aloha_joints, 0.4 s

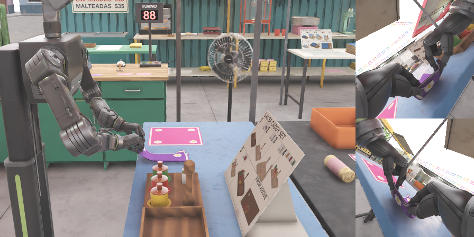R joints 41 46 -106 122 -51 -53 105, 369 -29 57, 46 38 -81, 69 42 59, 0, tips 13 31 105, 20 40 105, 5 41 105, -8 34 54, -18 33 49. L joints 4 44 -65 124 -50 -44 83, 370 48 57, 51 -28 -81, -75 31 -58, 0, tips 13 -31 106, 21 -40 105, 6 -42 107, -8 -34 54, -18 -33 49. Torso joints 819. Base. Camera 479 -1520 670, 3 95 -31, 100 -3 0
[0.068, 0.761, -1.139, 2.156, -0.879, -0.771, 1.452, 0.00, 0.013, -0.031, 0.106, 0.021, -0.040, 0.105, 0.006, -0.042, 0.107, -0.008, -0.034, 0.054, -0.018, -0.033, 0.049, 0.722, 0.811, -1.842, 2.125, -0.899, -0.927, 1.841, 0.00, 0.013, 0.031, 0.105, 0.020, 0.040, 0.105, 0.005, 0.041, 0.105, -0.008, 0.034, 0.054, -0.018, 0.033, 0.049, 0.819, 0.000, 0.000, 0.000]

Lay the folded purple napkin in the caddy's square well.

[0.436, 0.807, -1.119, 2.367, -0.056, -1.042, 1.150, 0.00, 0.014, -0.050, 0.100, 0.017, -0.033, 0.102, 0.004, -0.033, 0.102, -0.008, -0.034, 0.051, -0.017, -0.033, 0.046, 1.093, 0.873, -1.802, 2.317, -0.144, -0.858, 1.641, 0.00, 0.014, 0.039, 0.102, 0.019, 0.038, 0.105, 0.004, 0.037, 0.104, -0.008, 0.034, 0.051, -0.018, 0.033, 0.046, 0.819, 0.000, 0.000, 0.000]
